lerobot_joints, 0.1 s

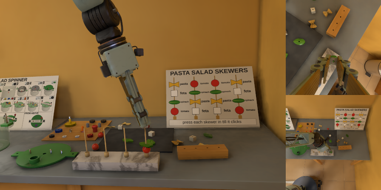R joints -21 27 121 -32 23 57, 702 181 168, 27 -12 -95, -14 -99 8, 20. Torso joints 155. Base. Camera 405 -496 404, 40 89 -21, 90 -42 -6
{"j1.pos": -21.0, "j2.pos": 26.5, "j3.pos": 121.1, "j4.pos": -32.4, "j5.pos": 23.0, "j6.pos": 57.4, "grip.pos": 11, "t1.pos": 155.0, "forward.pos": 0.0, "left.pos": 0.0, "turn_left.pos": 0.0}

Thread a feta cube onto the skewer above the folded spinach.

{"j1.pos": -21.1, "j2.pos": 28.4, "j3.pos": 121.8, "j4.pos": -36.6, "j5.pos": 21.3, "j6.pos": 61.9, "grip.pos": 0, "t1.pos": 155.0, "forward.pos": -0.1, "left.pos": 0.1, "turn_left.pos": 0.0}
